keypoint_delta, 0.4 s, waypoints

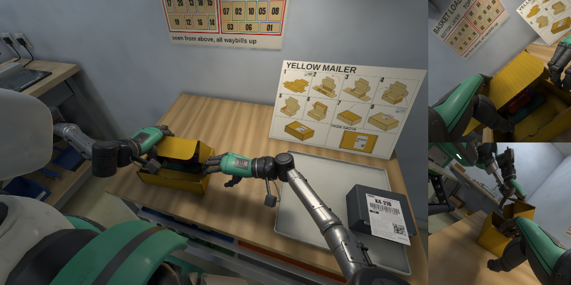R -43 552 346, -56 81 16, -79 -58 20, 71, tips 15 4 125, 21 89 125, 4 92 125, -13 89 122, -28 91 109. L -205 468 411, 7 95 32, -35 32 -88, 90, tips 17 6 124, 20 -101 125, 3 -99 125, -12 -97 122, -28 -97 106. Base. Camera 1392, -7 73 68, 100 9 0

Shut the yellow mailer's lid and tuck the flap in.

R495508502496494498517516493t500500500i500498501m500486501r500500500l500501500 L503472514498497462487518485t500503500i500497500m500496500r500496500l499497499 B500500500
